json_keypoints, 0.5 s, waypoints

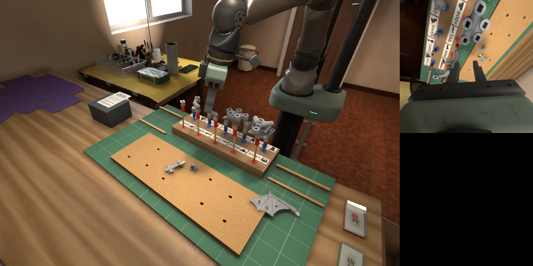R 681 -126 193, 15 -11 -98, 89 45 9, 31. Base. Camera 1122 138 491, -66 -44 -61, -56 83 0
{"arm": {"points": [662.5, -113.0, 311.2, 657.9, -137.7, 191.1, 703.6, -114.8, 195.6]}, "base": [0.0, 0.0, 0.000]}

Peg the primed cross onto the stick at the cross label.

{"arm": {"points": [758.3, -140.8, 205.0, 767.4, -174.5, 87.3, 792.2, -129.4, 87.6]}, "base": [-0.1, 0.0, 0.000]}
